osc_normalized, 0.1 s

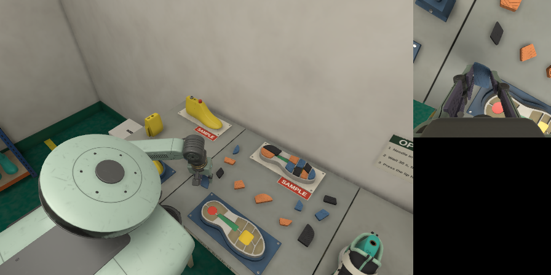R 498 65 84, 23 6 -97, 50 -87 7, 33. Base. Camera 56 -383 916, 52 50 -69, 67 -74 -3

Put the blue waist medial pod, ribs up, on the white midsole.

[-0.044, -0.090, 0.015, -0.092, -0.037, 0.259, 0.60, 0.000, 0.000, 0.000]
